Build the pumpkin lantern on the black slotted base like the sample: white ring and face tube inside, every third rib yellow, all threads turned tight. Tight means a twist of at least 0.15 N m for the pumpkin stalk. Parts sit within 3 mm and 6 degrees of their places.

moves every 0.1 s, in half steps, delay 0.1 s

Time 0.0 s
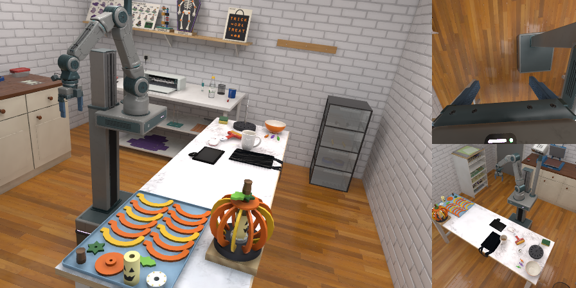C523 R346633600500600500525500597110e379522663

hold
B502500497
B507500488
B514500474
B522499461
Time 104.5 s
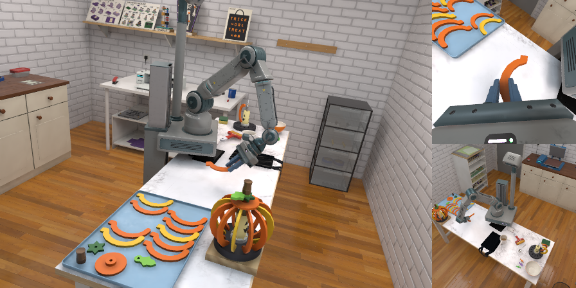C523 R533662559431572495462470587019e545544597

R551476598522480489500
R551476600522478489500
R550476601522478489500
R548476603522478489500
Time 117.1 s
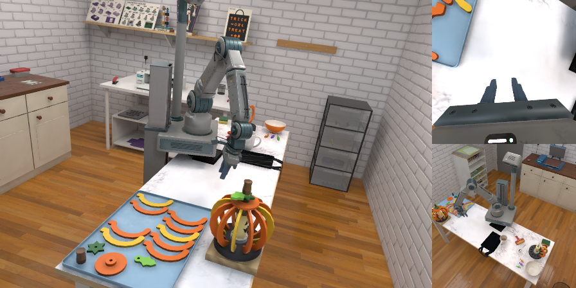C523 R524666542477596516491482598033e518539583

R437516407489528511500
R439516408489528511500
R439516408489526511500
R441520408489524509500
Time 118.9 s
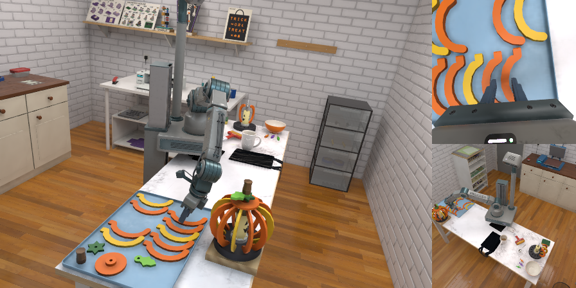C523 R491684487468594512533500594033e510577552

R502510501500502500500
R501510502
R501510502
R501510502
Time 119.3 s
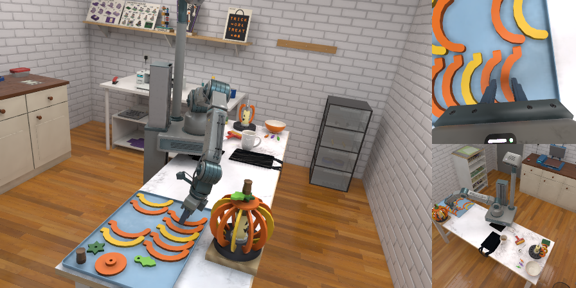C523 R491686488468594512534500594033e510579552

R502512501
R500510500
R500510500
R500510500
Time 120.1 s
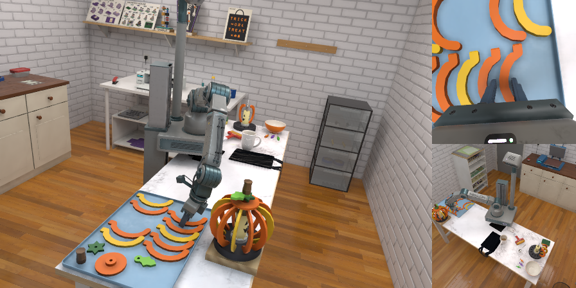C523 R491690488468594512534500594033e511581551

hold
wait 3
R500498500
R500496500500502500467
hold
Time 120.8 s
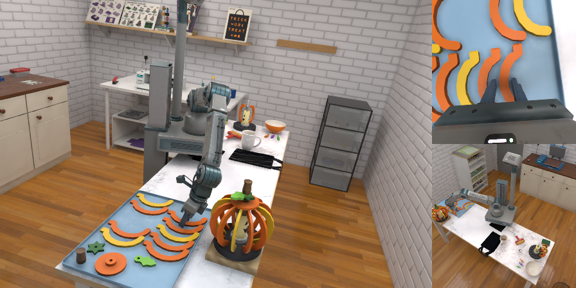C523 R491690488468594512534500594033e511581551

hold
hold
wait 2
R499478502
R500458506
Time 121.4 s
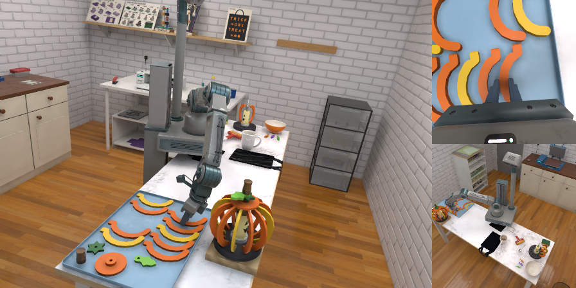C523 R491689488468594512535500594019e511581551

R509452526500498500500
R522458548
R536462570502496499500
R546466588505492495500
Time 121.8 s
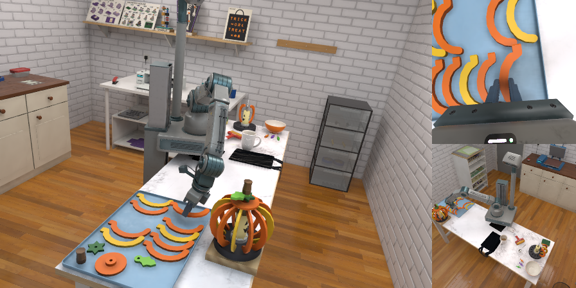C523 R494680493468594512534500594019e512570556

R550468595508488494500
R554470594508486492500
R559472593511482491500
R558474595513480491500
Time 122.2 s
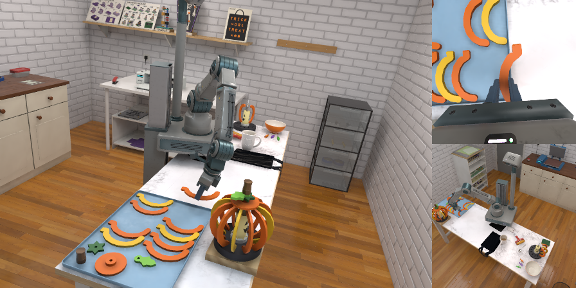C523 R504673513471595513526495596019e516554567

R558474595513480489500
R559474593513478489500
R559476593513478489500
R559476593513478489500
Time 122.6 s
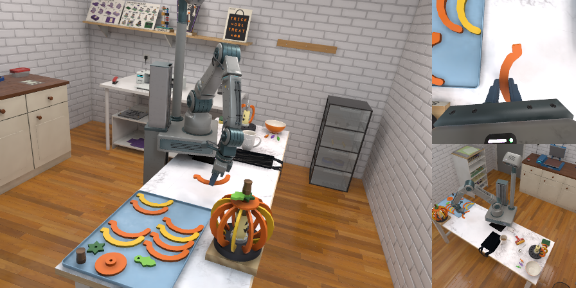C523 R517667533476596517510485598019e518543578

R561476594514478487500
R559476593514480487500
R558476595513480489500
R558476595511478489500
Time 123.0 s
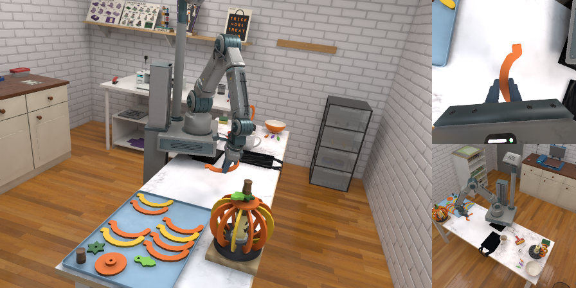C523 R529662554481595523492475597019e517535588

R558476595511478489500
R558476595513478489500
R556476595513478489500
R556478597514478487500
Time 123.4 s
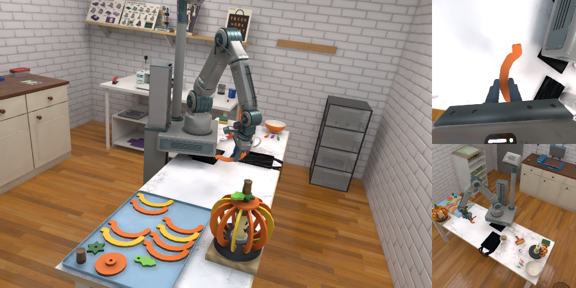C523 R541657575484595528474469591019e517529597

R553478598514480487500
R553476598513480489500
R553476600513478489500
R550478601514478487500
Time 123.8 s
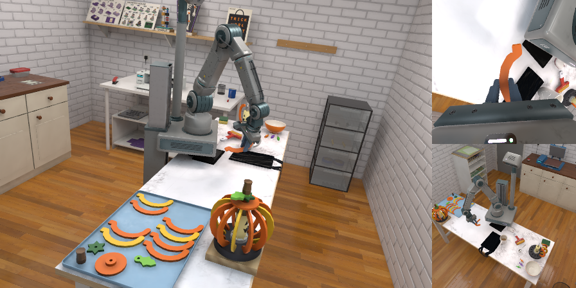C523 R553652596487593535457463582019e518526605

R548480601514480487500
R548478601511478489500
R546478602511478489500
R543480604513478489500
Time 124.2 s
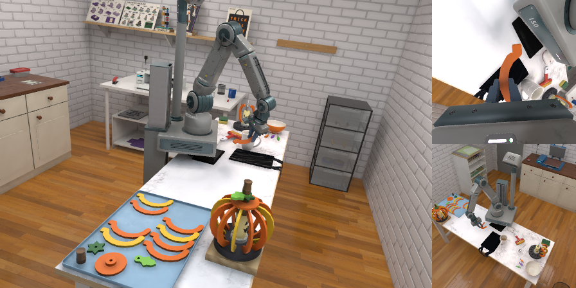C523 R563647618488591541441460570019e519524612

R542480603513478489500
R542482603514480487500
R539482605514480487500
R537484606513478489500e524508503
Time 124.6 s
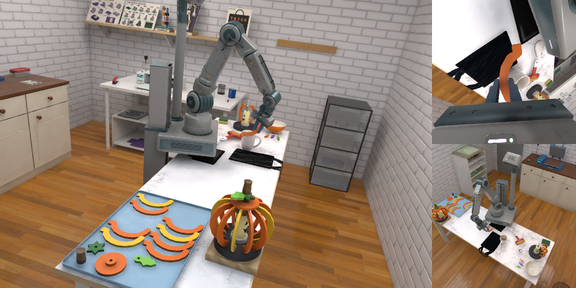C523 R572643641488587547427460556019e522524616

R536486608513478489500e531512500
R534486607513480489500e534512503
R532488607512480487500e540514505
R532490609512478487500
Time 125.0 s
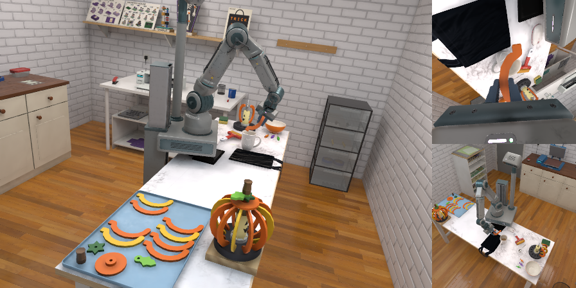C523 R579640664486584553416462539019e529526617

R532494609513478489500
R530498608513478489500
R528500608513480489500
R525502609512480487500
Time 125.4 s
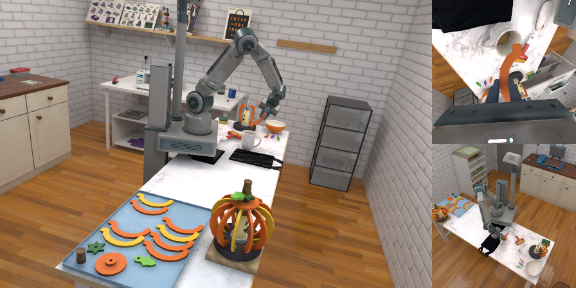C523 R585638688484580558408466521019e540531619

R525506609512480487500
R525508609511478489500
R526512607513478489500
R524516607513480489500
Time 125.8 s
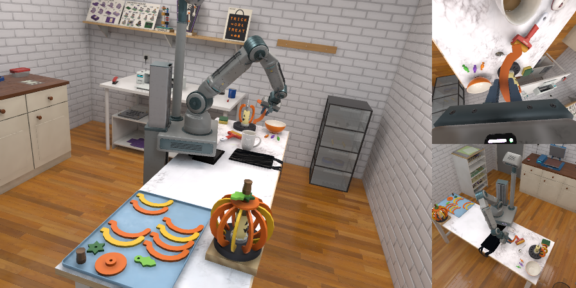C523 R590639712481576562404473503019e554540625

R522518608511480489500
R522520608512478487500
R522524606512480487500
R521526603511480489500
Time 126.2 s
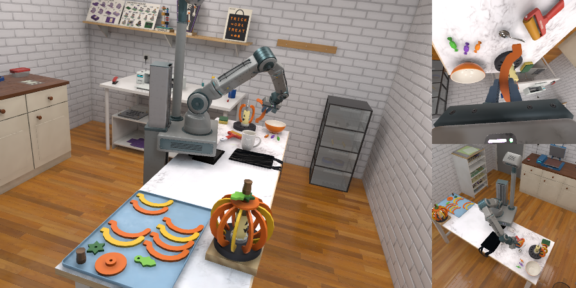C523 R595643736476572565403482485019e567552637

R518528605511482491500
R518530605511484491500
R516530604508488492500
R513532601506490493500
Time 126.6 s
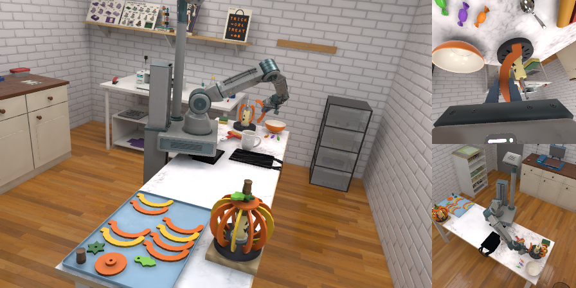C523 R599649759471568568405490470019e576567652

R506534591504494495500
R498534574503498497500
R489532547
R483530522500500500500
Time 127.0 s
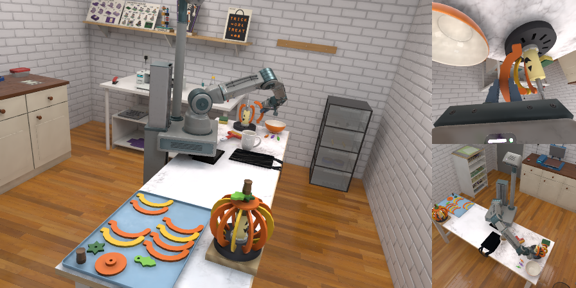C523 R600657779470567568407494464019e578580669

R490518506
R496506501
hold
hold
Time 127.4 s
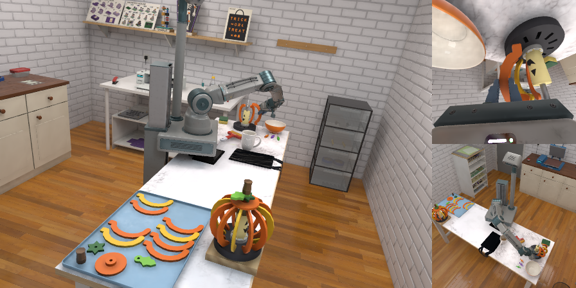C523 R597661782470567568407494464019e578583671

hold
R501498498
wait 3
R496502507512500503500
R494506515521500508500
R496506515526500511500
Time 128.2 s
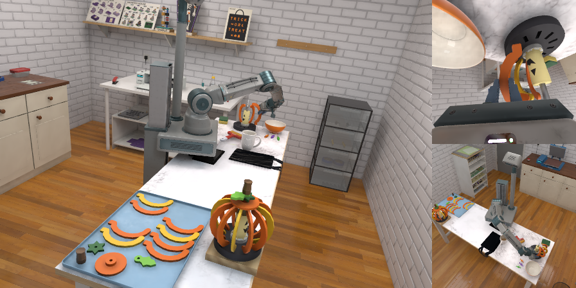C523 R597661782469564570407495464019e579584670

R495504517528500512500
R494504515528500510500
R494502513528500510500
R495502511524500509500
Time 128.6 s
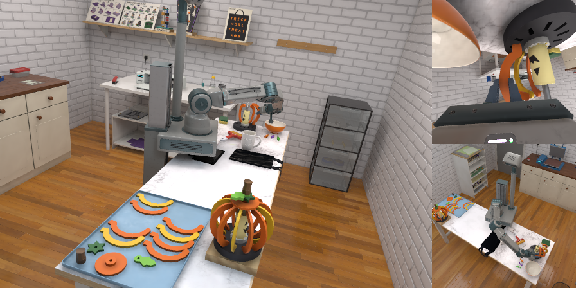C523 R596662786465547581407494463019e584598665

R497504510517500507500
R498502508509500505500
hold
hold
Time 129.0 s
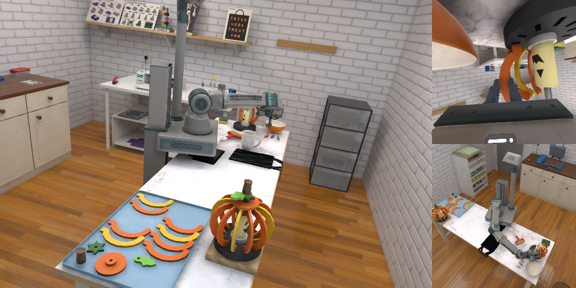C523 R595662788462534586408494462019e585608662

hold
hold
R498502499
R498506499e499498504
R500510500
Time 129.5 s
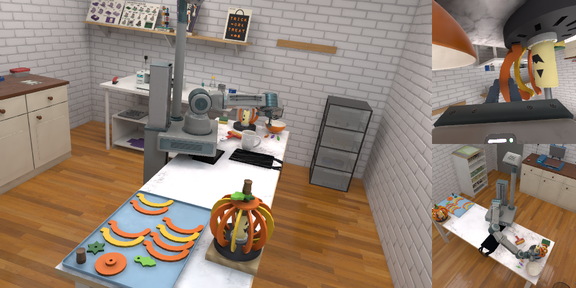C523 R595663788462534586408494462019e585608662

R500510500
R501510498
R501508498
R500508500
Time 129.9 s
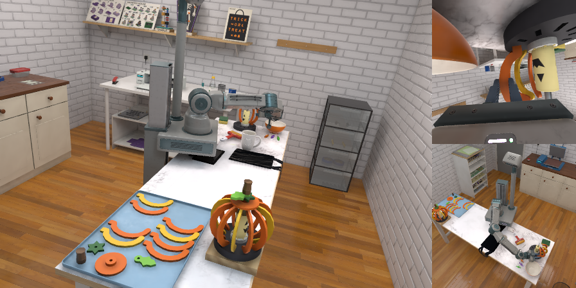C523 R595665788462534586408494462019e585609663

R500508500
R500508500
R500510500
R500510500
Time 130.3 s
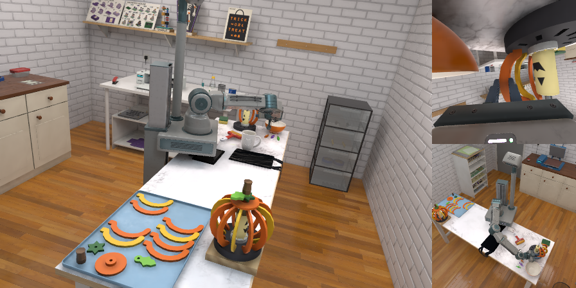C523 R595667788462534586408494462019e585610663

R498510499
R499508498
R499508498
R500500500500500500500
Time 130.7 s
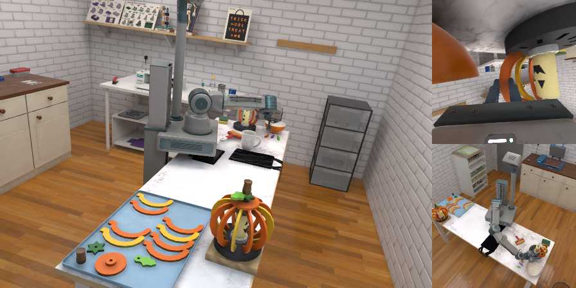C523 R595668788463533587408494462019e585612663

hold
hold
hold
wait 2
R500500500500500500514
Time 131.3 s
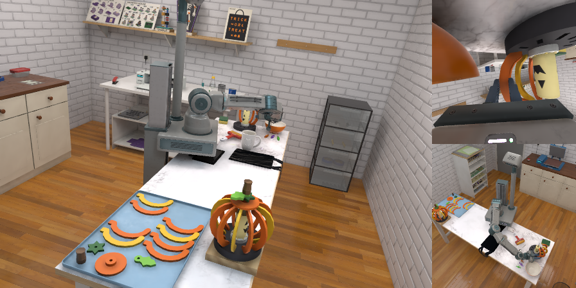C523 R595668788463533587408494462019e585612663

R498500499498500499500
hold
R507494490
R522488473
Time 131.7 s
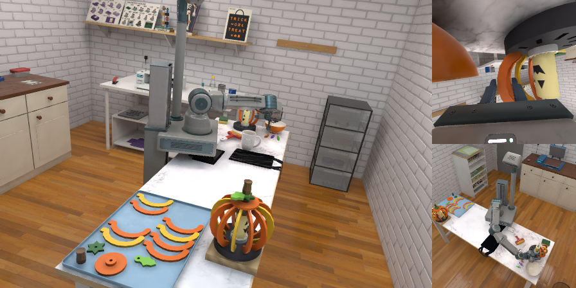C523 R595668788463534586408494462033e585611663

R525478449
R514468427498502501500
R500464411493506504500
R490468402488510507500
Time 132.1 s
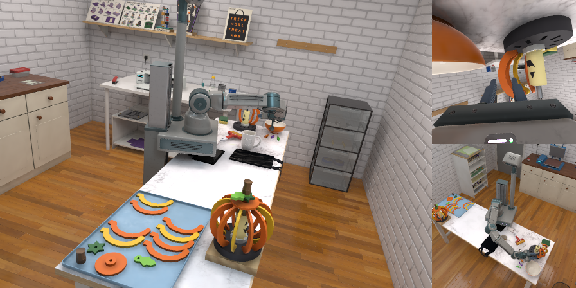C523 R599663776464535586407493464033e587606654

R484476396485512508500
R482482393481516509500
R483486391478518511500
R483488391478518512500
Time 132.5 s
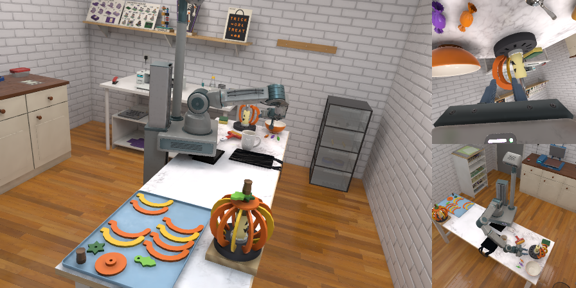C523 R596658753471544585404484476033e586591633

R483490391478518512500
R481490391476518512500
R481490391476518512500e445408458
R483490391476518512500
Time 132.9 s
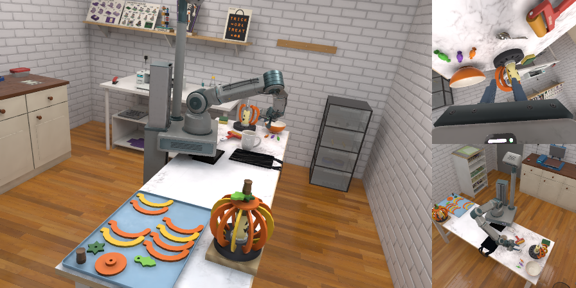C523 R592655729478556580404472493033e577573618

R483490391478518512500
R481492391478518512500
R480494388476518512500
R481494391476518512500
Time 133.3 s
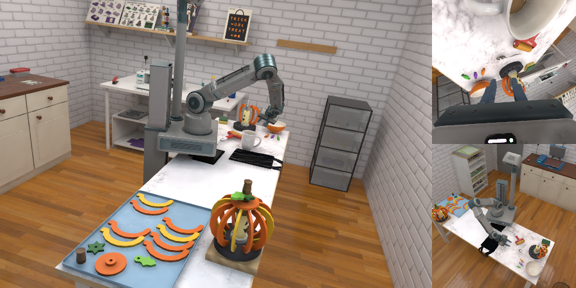C523 R588654705484567572407465512033e564555610

R481494391478518512500
R480496388478518512500
R480498388476518512500
R480498388476518512500
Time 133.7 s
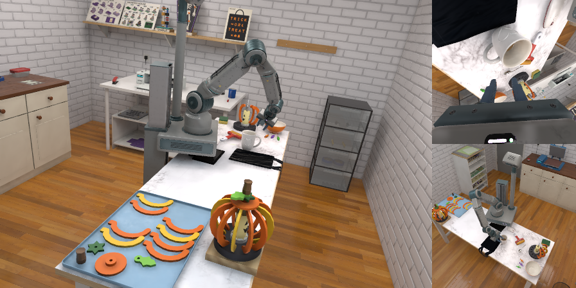C523 R584653681487577562414460532033e549541607

R480498388476518512500
R480500386476518512500
R480500386478518512500
R480500388478518512500
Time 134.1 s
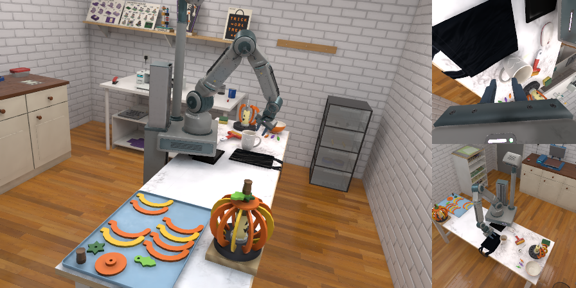C523 R579653656488586549423461551033e537532610

R478502388476518512500
R478504386476518512500
R478504386476518512500
R478502386476518512500
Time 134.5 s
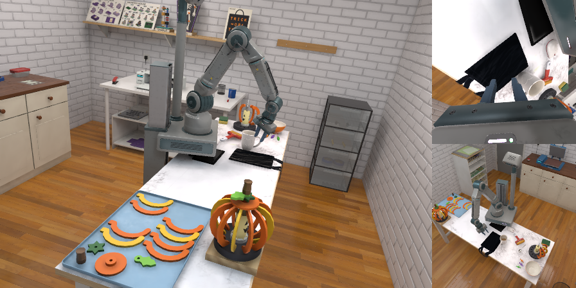C523 R574653632487592536435464567033e530528611

R476502385476518512500
R478502386476518512500
R478504386476518512500
R476504385476518512500
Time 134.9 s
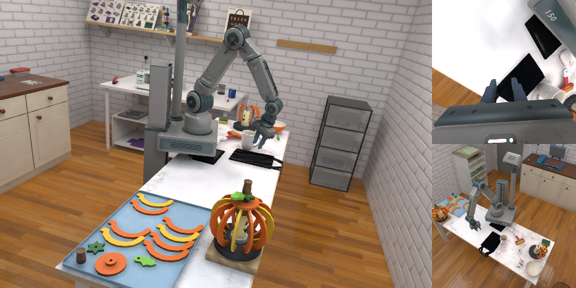C523 R569654608483596523449472581033e528527611

R476502385476518512500
R477502383476518512500
R478502386475518514500
R478502386473518513500
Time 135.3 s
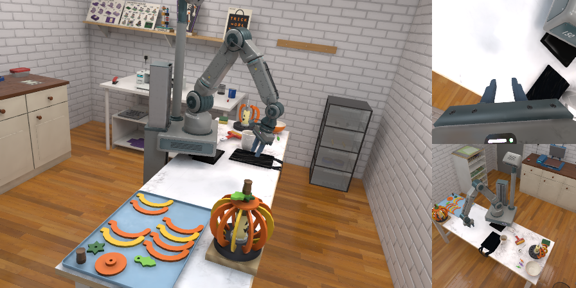C523 R563655583477597509463483591033e529529608

R476502385476516512500
R476502385478516511500
R478502388483512508500
R478500392488508507500
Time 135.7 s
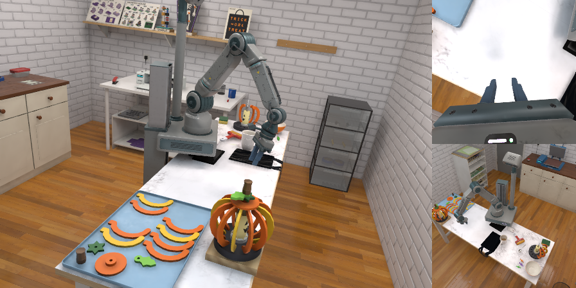C523 R558655559469595497476495597033e533533602

R480500409491506504500
R486502432
R492500460498500501500
hold
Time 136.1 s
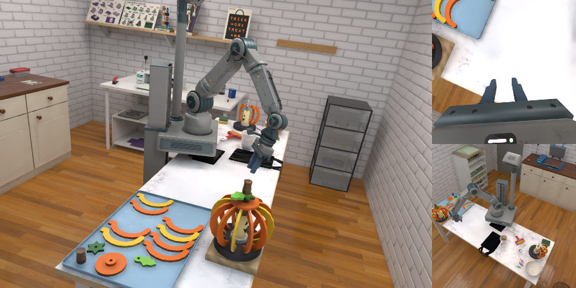C523 R555655541467594494480499598033e535538595

R501500498
hold
hold
hold
B498500500
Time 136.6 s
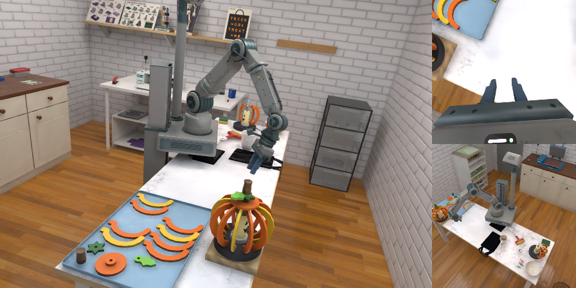C523 R555655540466594493479500598033e535539594

B491500500
B482500500
B473500500
B465500500
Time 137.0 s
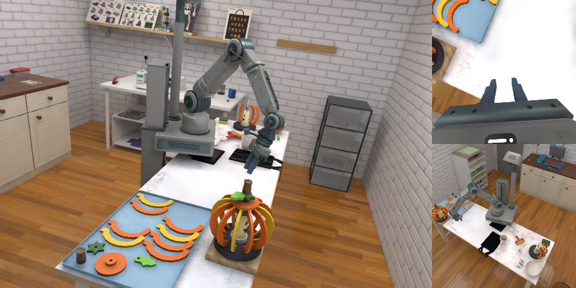C523 R550655541466594493479500598033e531539594

B457500499
B450500499
B444500499
B439500500
